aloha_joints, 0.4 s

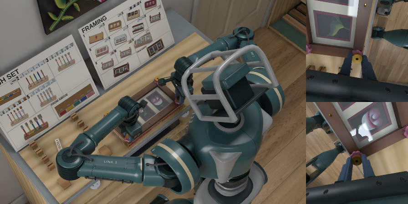R joints 75 40 -81 128 -99 96 13, 330 -116 71, 0 1 -100, 96 -28 -1, 23. L joints 93 49 -100 130 -94 83 -14, 332 160 72, 0 1 -100, -100 9 0, 23. Torso joints 385. Base. Camera -326 693 1588, 39 -39 -83, -67 -74 3
[1.622, 0.852, -1.745, 2.273, -1.632, 1.456, -0.243, 0.21, 1.307, 0.700, -1.413, 2.231, -1.734, 1.676, 0.222, 0.21, 0.385, 0.000, 0.000, 0.000]

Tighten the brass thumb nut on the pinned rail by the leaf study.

[1.640, 0.848, -1.761, 2.272, -1.618, 1.440, -1.151, 0.11, 1.259, 0.686, -1.359, 2.232, -1.758, 1.717, 1.133, 0.11, 0.384, 0.000, 0.000, 0.000]
